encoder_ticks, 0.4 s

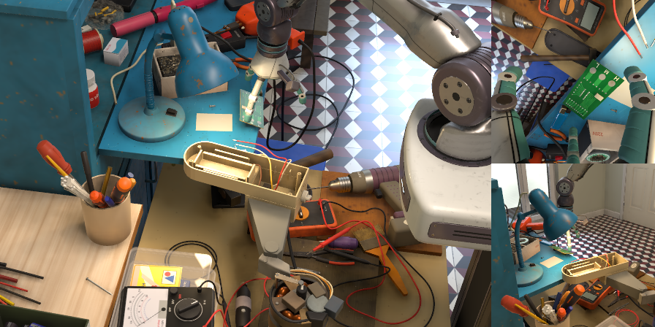R joints 42 70 73 34 -49, 399 -310 40, 3 -3 -100, 99 12 3, 119, tips 0 -75 119, 65 38 119, -65 38 120. Torso joints 686. Camera 310 1024 1103, 7 -73 -68, -99 -13 4
2531,2843,2884,2438,1485,119,0,-75,119,65,38,119,-65,38,120,686

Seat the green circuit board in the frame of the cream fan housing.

2530,2858,2870,2434,1484,119,0,-72,121,63,37,120,-61,36,122,686
